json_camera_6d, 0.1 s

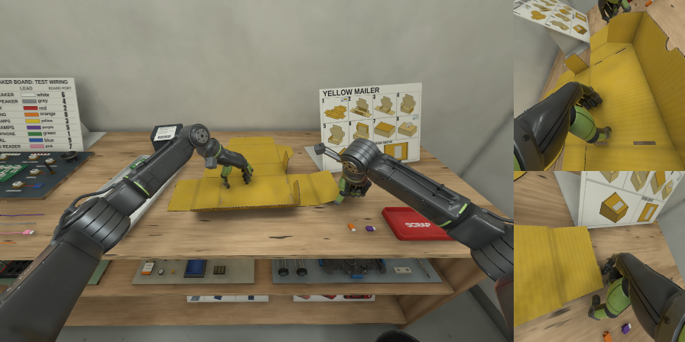R 268 91 639, -12 85 52, 65 -32 69, 29, tips 16 16 107, 16 77 108, 6 44 74, -10 40 66, -21 39 59. L -67 40 690, 0 77 63, -92 25 -30, 52, tips 15 -13 124, 21 -80 126, 4 -80 125, -12 -81 122, -27 -83 109. Base. Head 0 39. Camera 481, 0 -78 -63
{"right": {"position": [0.268, 0.091, 0.639], "rotation": [-0.749, -0.418, 0.514, 0.652, -0.324, 0.686], "gripper": 0.029, "thumb": [0.016, 0.016, 0.107], "index": [0.016, 0.077, 0.108], "middle": [0.006, 0.044, 0.074], "ring": [-0.010, 0.040, 0.066], "little": [-0.021, 0.039, 0.059]}, "left": {"position": [-0.067, 0.040, 0.690], "rotation": [0.385, 0.585, -0.714, -0.923, 0.245, -0.297], "gripper": 0.052, "thumb": [0.015, -0.013, 0.124], "index": [0.021, -0.080, 0.126], "middle": [0.004, -0.080, 0.125], "ring": [-0.012, -0.081, 0.122], "little": [-0.027, -0.083, 0.109]}, "base": [0.000, 0.000, 0.000], "head": [0.002, 0.679]}

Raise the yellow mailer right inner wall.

{"right": {"position": [0.267, 0.095, 0.643], "rotation": [-0.749, -0.415, 0.516, 0.653, -0.332, 0.680], "gripper": 0.030, "thumb": [0.016, 0.016, 0.106], "index": [0.016, 0.077, 0.108], "middle": [0.006, 0.044, 0.075], "ring": [-0.010, 0.040, 0.066], "little": [-0.021, 0.039, 0.060]}, "left": {"position": [-0.071, 0.061, 0.701], "rotation": [0.385, 0.575, -0.722, -0.923, 0.215, -0.320], "gripper": 0.054, "thumb": [0.017, -0.013, 0.125], "index": [0.023, -0.083, 0.126], "middle": [0.003, -0.080, 0.126], "ring": [-0.012, -0.081, 0.122], "little": [-0.027, -0.083, 0.109]}, "base": [0.000, 0.000, 0.000], "head": [0.004, 0.682]}
